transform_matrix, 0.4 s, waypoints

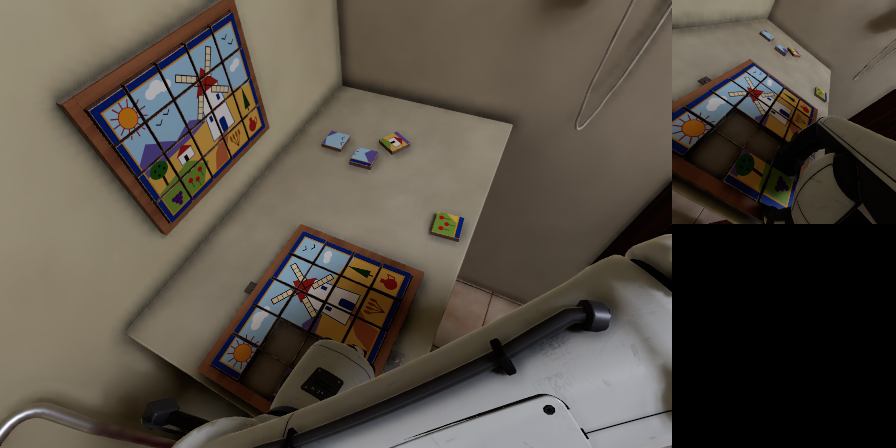R 402 382 874, -3 8 -100, 23 -97 -9, 57, tips 20 27 177, 34 106 178, 9 106 178, -15 61 79, -31 60 72. Base. Camera 291 413 1437, 46 -39 -79, -72 -69 -8
matrix: 0.973 0.227 -0.026 0.402 0.229 -0.970 0.083 0.382 -0.006 -0.086 -0.996 0.874; gripper: 0.057; thumb: 0.020 0.027 0.177; index: 0.034 0.106 0.178; middle: 0.009 0.106 0.178; ring: -0.015 0.061 0.079; little: -0.031 0.060 0.072
base: 0.000 0.000 0.000

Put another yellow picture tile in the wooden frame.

matrix: 0.972 0.236 0.018 0.424 0.237 -0.970 -0.052 0.370 0.005 0.055 -0.998 0.898; gripper: 0.059; thumb: 0.021 0.026 0.177; index: 0.034 0.107 0.178; ring: -0.014 0.058 0.088; little: -0.031 0.057 0.079
